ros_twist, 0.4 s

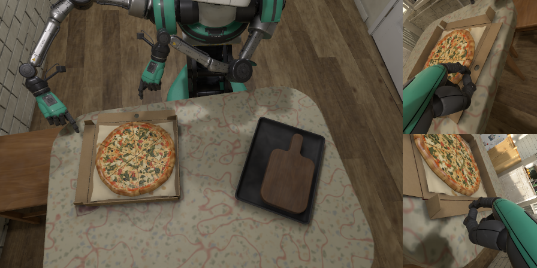R 511 -616 799, 29 -10 -95, 71 69 14, 0, tips 33 78 94, 29 110 122, 6 40 64, -10 38 59, -22 37 54. L 371 -274 807, 5 5 -100, -81 59 -1, 0, tips 33 -78 95, 28 -110 121, 5 -40 64, -10 -38 59, -22 -37 55. Camera 1021 -135 1725, -42 4 -90, 7 100 1

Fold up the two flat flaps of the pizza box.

right_twist: {linear: {x: 0.010, y: -0.007, z: -0.017}, angular: {x: 0.04, y: 0.05, z: 0.00}}
right_gripper: {position: 0.000}
right_thumb: {thumb_x: 0.000, thumb_y: 0.000, thumb_z: 0.000}
right_index: {index_x: 0.000, index_y: 0.000, index_z: 0.000}
right_middle: {middle_x: 0.000, middle_y: 0.000, middle_z: 0.000}
right_ring: {ring_x: 0.000, ring_y: 0.000, ring_z: 0.000}
right_little: {little_x: 0.000, little_y: 0.000, little_z: 0.000}
left_twist: {linear: {x: 0.000, y: 0.003, z: -0.019}, angular: {x: 0.00, y: 0.00, z: 0.00}}
left_gripper: {position: 0.000}
left_thumb: {thumb_x: 0.000, thumb_y: 0.000, thumb_z: 0.000}
left_index: {index_x: 0.000, index_y: 0.000, index_z: 0.000}
left_middle: {middle_x: 0.000, middle_y: 0.000, middle_z: 0.000}
left_ring: {ring_x: 0.000, ring_y: 0.000, ring_z: 0.000}
left_little: {little_x: 0.000, little_y: 0.000, little_z: 0.000}
